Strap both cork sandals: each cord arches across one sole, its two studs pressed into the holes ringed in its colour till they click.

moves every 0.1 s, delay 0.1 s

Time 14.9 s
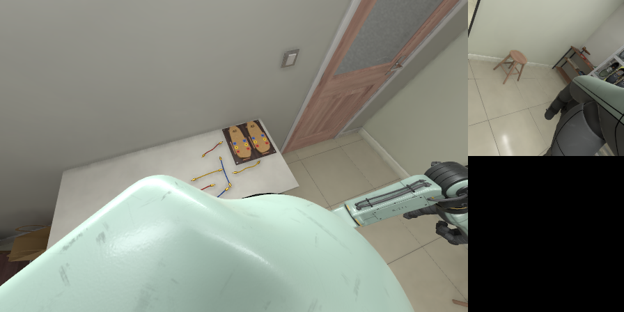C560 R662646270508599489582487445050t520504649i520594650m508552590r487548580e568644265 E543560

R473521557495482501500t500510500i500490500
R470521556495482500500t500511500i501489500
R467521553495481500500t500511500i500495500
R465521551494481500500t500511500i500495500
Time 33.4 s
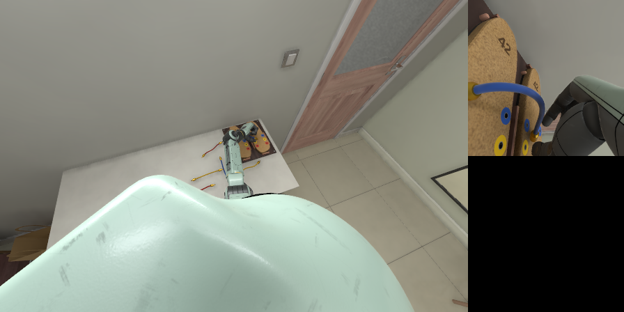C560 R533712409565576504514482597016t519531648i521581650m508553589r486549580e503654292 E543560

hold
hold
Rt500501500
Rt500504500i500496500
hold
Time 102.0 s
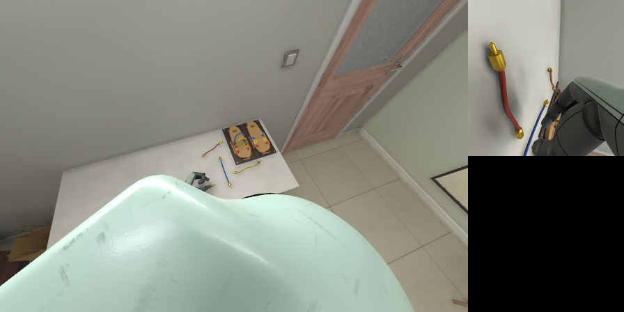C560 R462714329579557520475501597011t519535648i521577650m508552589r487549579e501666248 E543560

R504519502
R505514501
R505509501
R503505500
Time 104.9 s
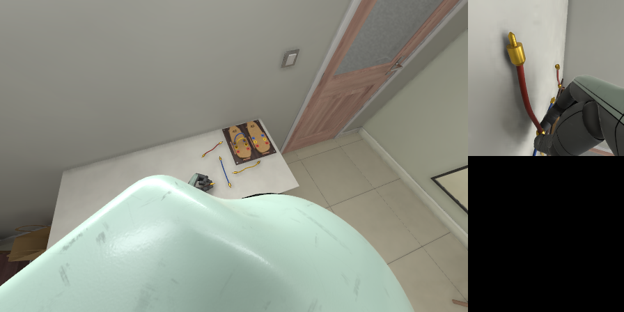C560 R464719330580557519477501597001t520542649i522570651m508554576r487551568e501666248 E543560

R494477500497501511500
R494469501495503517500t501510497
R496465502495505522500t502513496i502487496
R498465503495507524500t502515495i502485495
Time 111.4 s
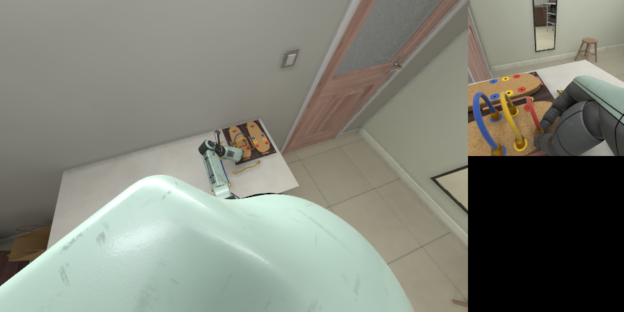C560 R505716384518583553594503465000t521544648i523569650m508554576r487552567e494659281 E543560

R500501500t500499500i500499500
R500501500i500501500
R500499498t501501500i501499500
R496492488499497499500t500502500i500499500
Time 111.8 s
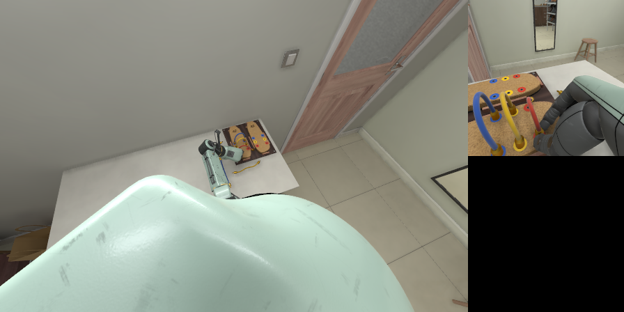C560 R505716382517583552594503465001t521542648i523571651m508554576r487552567e494659280 E543560

R494484479498494498500t500501499i500500499
R505485487495487494500t499496500i499504500m500499503r500499502
R517490500493480491500t499491500i498508500m500499507r500497507
R524495509492476490500t499490501i498509500m500500506r500497508
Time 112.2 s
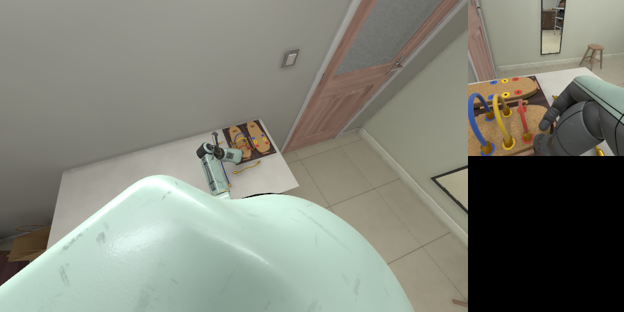C560 R505711377515585551597497475001t521542648i523571650m508553576r487552568e497662272 E543560

R526498512492475490500m500500503r500498508
R523498510492475490500i499504500m500498505r500499505
R519497508492476489500m500498505r500500503
R516498507491476489500m500499504r500500502
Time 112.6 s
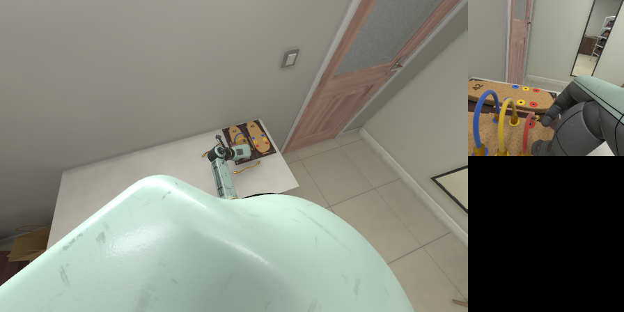C560 R515709381510589544597482514014t520532649i521580650m508552583r487548578e502664264 E543560

R515498508491475490500m500500503
R515498508491475490500m500501502
R514498507491476490500
R512498506491477490500t499500500m500501501
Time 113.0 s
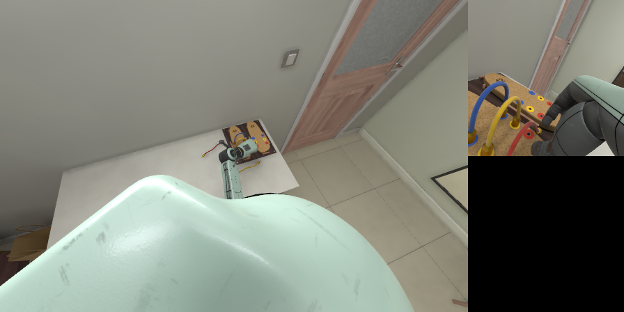C560 R522709384510594534581473552015t520532649i521581650m508551588r487548579e505665260 E543560

R511498506492477491500m500501501
R511499506492478491500
R510499505491479491500
R509498505491479492500
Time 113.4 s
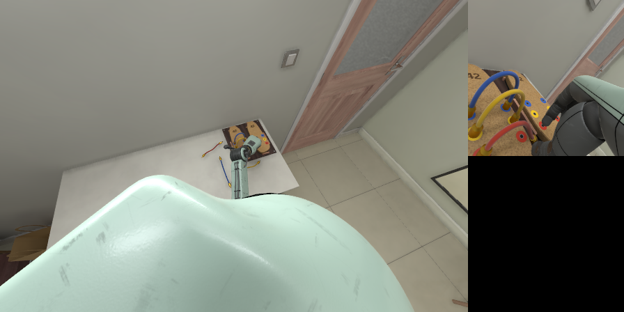C560 R527708386514596524554472580016t519532649i521581650m508552589r487548579e508665259 E543560

R508499505491479492500
R508499505490479491500
R508499505490479491500
R508499505490480491500
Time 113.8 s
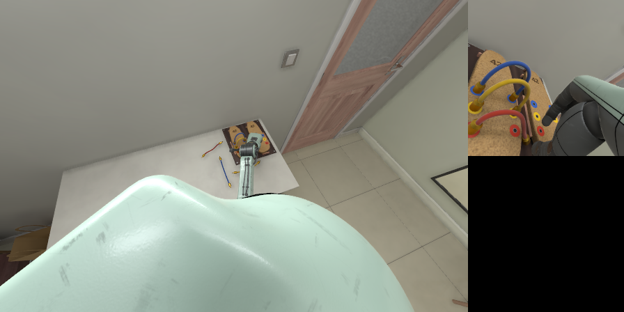C560 R531708388520597515522480596016t519532649i521581650m508552589r487548579e509664264 E543560

R507500503492483492500
R504500502494487495500
R502499501497493498500
R501499501499498499500
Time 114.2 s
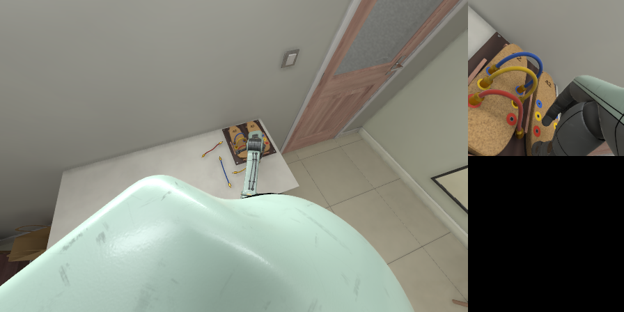C560 R534708389528596510494491599016t519532649i521581650m508552589r487548579e511663269 E543560

hold
hold
R493510500
R487519500500500499500
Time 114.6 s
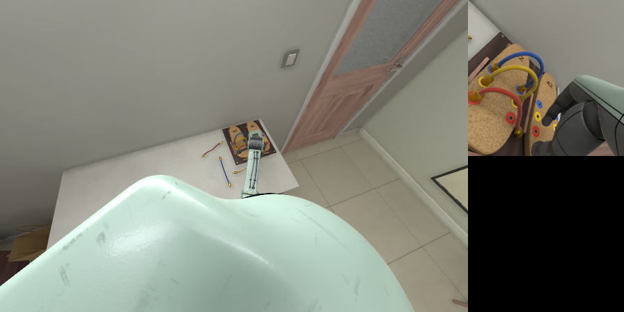C560 R534708389528595509493492599016t519532649i521581650m508552589r487548579e512663270 E543560

R488521500
R492518501
R496514501
R499509500
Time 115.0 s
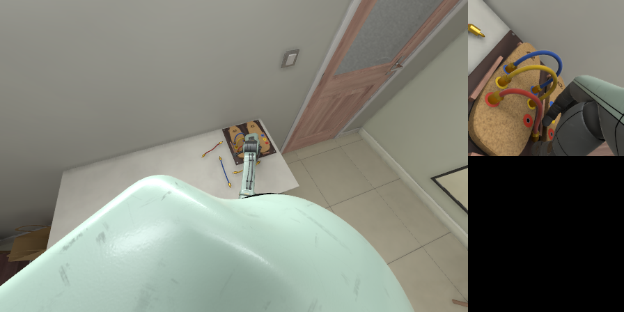C560 R530716390529595509493493599016t519532649i521581650m508552589r487548579e510663269 E543560

R500504500
R500501500
hold
Rt501503500i500497500
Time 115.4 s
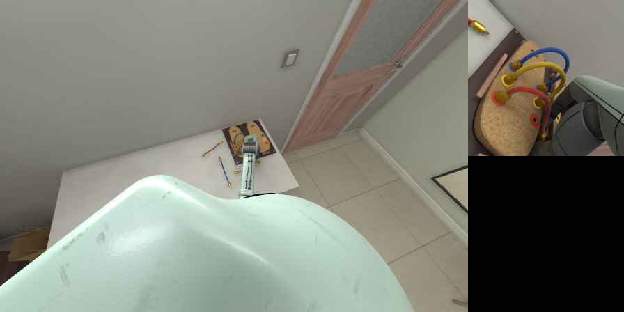C560 R529718390529595509492493599016t519532649i521581650m508552589r487548579e510663269 E543560

Rt500506500i500494500
Ri500494500
Rt500505500i500494500
Rt500505500i501494500
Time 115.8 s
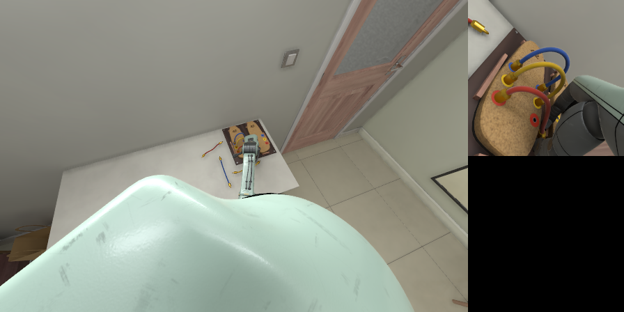C560 R529718390529595509492493599008t519537649i521575650m508552589r487548579e510663269 E543560

Rt500505500i501494500
Rt500505500i501494500
Rt500504499i500495499
Rt501511496i502488496m500500497r500500498
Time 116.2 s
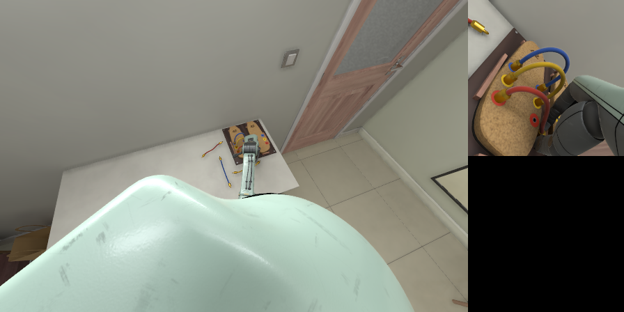C560 R529718390529595509492492599002t519541650i521571651m508552589r487548579e510663269 E543560

Rt502518493i503482492m500500496r500500496
Rt502520493i503481492m500500496
R500497500t502520493i503481493m500500496r500500496
R500493500m500500496r500500497
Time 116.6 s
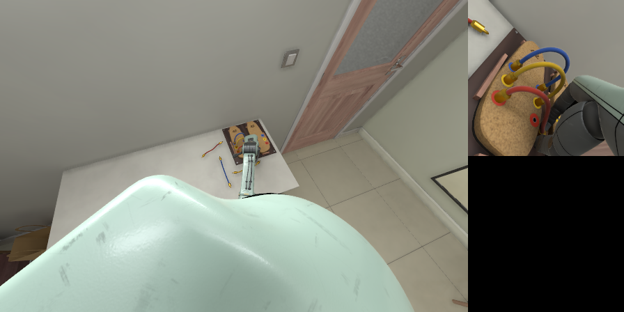C560 R529718390529595509492493599000t519542648i521569650m508553585r487548576e510663269 E543560

R500489500m500500496r500500497
R500488500m500500496r500501497
R500492500
Rt503520494m500500497r500501497
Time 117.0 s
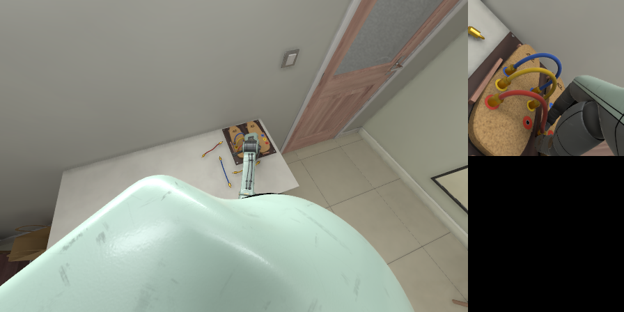C560 R529714390529595510492492599000t519542648i521570650m508553580r487549571e510663269 E543560

Rm500500497r500501497
hold
R500500500500501501500m500501498r500501498
R501496500501503505500
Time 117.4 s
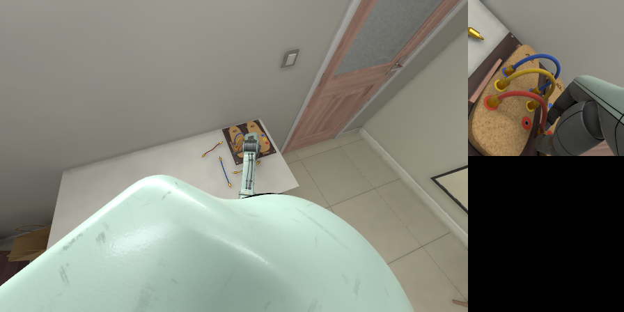C560 R529714390529595509493492599000t519542649i521570650m508553577r487550568e510663269 E543560

R501492500502506511500
R501490500503509517500
R501490500503511520500
R500491500502512521500
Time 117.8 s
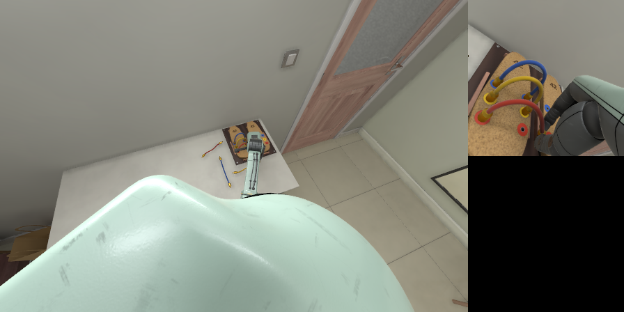C560 R529710390511599511505489599000t519542649i521570650m508554576r487551567e511663269 E543560

R499491500503512521500
R497494500503512521500
R496498500502512522500
R496501500502511520500
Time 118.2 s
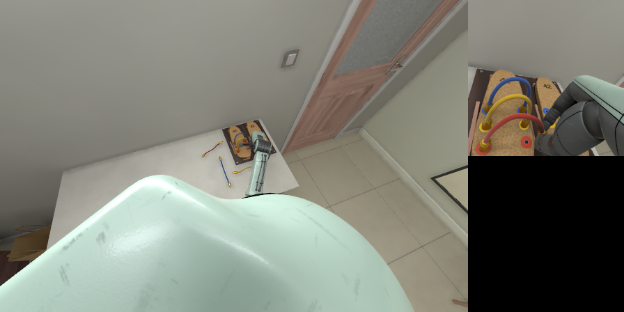C560 R526707390481597515527490596000t519542649i521570650m508554576r487551567e513663268 E543560

R496504500502510518500
R498506499502508514500
R499507499501506510500
R499505500500503505500
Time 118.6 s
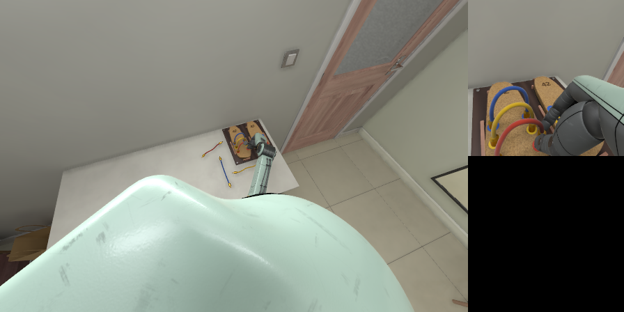C560 R524709390460589522542497591000t519542649i521570650m508554576r487551567e514664266 E543560

hold
R500500500500500500500
hold
Rt504522492i504477491r500501500
R500502500498500500500t505526490i505473489
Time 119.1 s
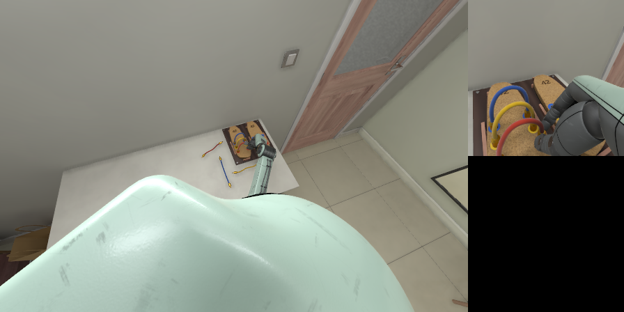C560 R524710390458588522544498590000t519542649i521570650m508554576r487551567e514664266 E543560

R500505500496500499500t505527489i505473488
R500506500
R500506500
R500505500
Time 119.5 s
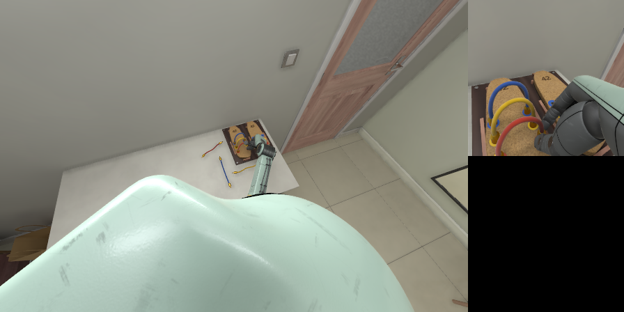C560 R524712390458589519544501590000t519543648i523570650m508554576r487552567e514663267 E543560

R500504500
hold
hold
hold
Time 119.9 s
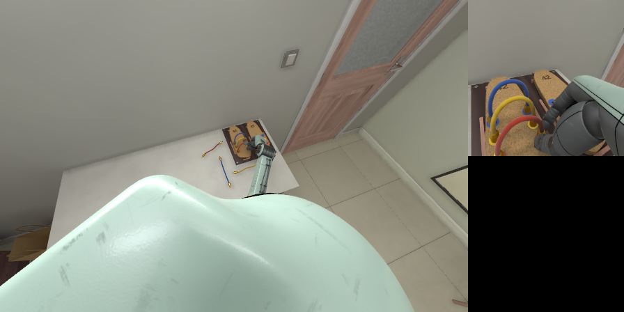C560 R524713391458589520544501590000t520543648i523569650m508554576r487552567e514663268 E543560

R500506499t505528489i504472488
R500509499i504471487
R500511499
R499513499i505472487
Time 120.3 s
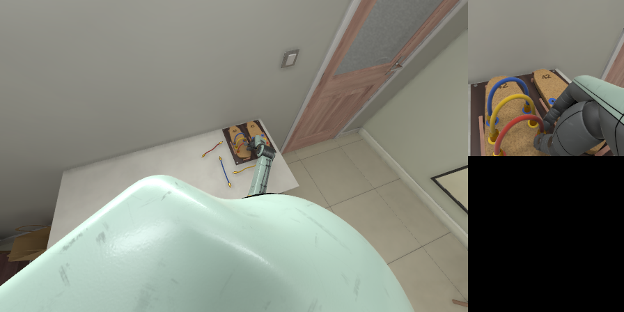C560 R524714391458589520544500590000t521542649i522569650m508554576r487552567e514663268 E543560

R499510499
R499509499
hold
hold
R499504499t501515495i501485495
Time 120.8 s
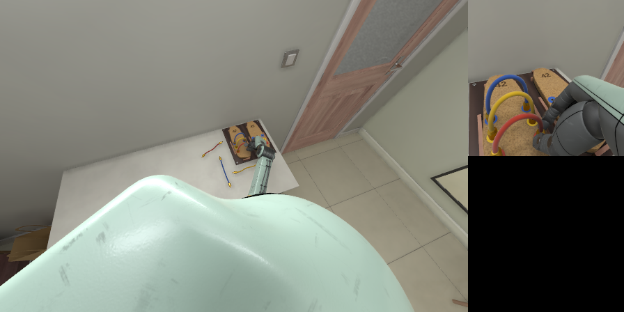C560 R524715391458589520544500590000t522542649i524569650m508554576r487552567e515663268 E543560

R500500499t499500500i500499500
R500500500t500499500i500500499
R502499499t500499500i500500499
R511491496501498498500
